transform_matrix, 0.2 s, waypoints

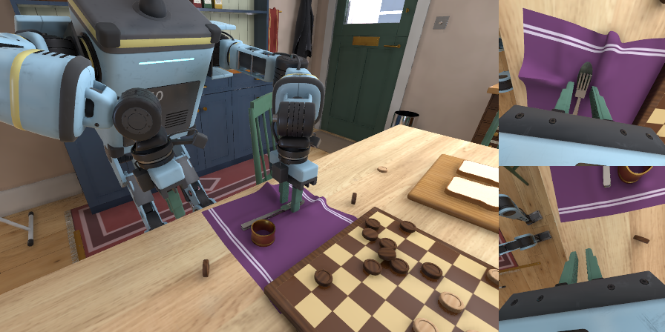R 481 -194 65, 2 15 -99, 99 -13 1, 16. L 598 38 21, 0 1 -100, 98 -22 -1, 31. Base. Camera 882 -373 388, -63 61 -48, 70 71 -1
right matrix: 0.130 0.991 0.025 0.481 0.980 -0.132 0.146 -0.194 0.148 0.005 -0.989 0.065; gripper: 0.016
left matrix: 0.217 0.976 -0.003 0.598 0.976 -0.217 0.014 0.038 0.013 -0.005 -1.000 0.021; gripper: 0.031
base: 0.000 0.000 0.000

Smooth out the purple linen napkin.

right matrix: 0.130 0.991 0.025 0.480 0.980 -0.133 0.146 -0.193 0.148 0.005 -0.989 0.065
left matrix: 0.217 0.976 -0.002 0.598 0.976 -0.217 0.014 0.038 0.013 -0.005 -1.000 0.022
